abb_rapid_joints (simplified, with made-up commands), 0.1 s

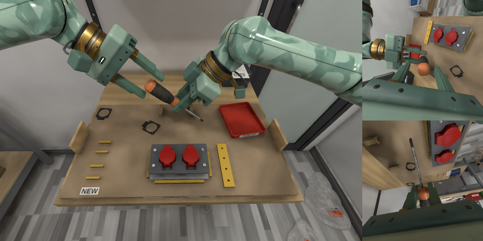R joints 89 32 -78 104 119 -74 -2, 467 8 192, 0 62 -78, -100 -2 -1, 27. L joints 103 48 -86 109 138 -68 75, 462 72 258, 1 -70 -71, 0 71 -70, 60. Torso joints 318. Base. Head 0 50. Camera 151 -1 499, 64 0 -77, 0 -100 0
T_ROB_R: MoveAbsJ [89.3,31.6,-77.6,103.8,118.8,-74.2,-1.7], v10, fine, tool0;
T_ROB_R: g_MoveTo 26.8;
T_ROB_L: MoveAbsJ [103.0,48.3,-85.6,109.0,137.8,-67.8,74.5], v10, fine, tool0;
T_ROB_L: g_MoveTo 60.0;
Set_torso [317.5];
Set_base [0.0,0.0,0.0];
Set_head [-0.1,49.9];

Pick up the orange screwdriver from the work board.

T_ROB_R: MoveAbsJ [88.7,32.1,-77.1,104.3,119.0,-73.6,-2.6], v30, fine, tool0;
T_ROB_R: g_MoveTo 16.8;
T_ROB_L: MoveAbsJ [103.0,48.4,-85.6,109.1,137.6,-67.6,74.6], v10, fine, tool0;
Set_base [0.0,0.1,0.0];
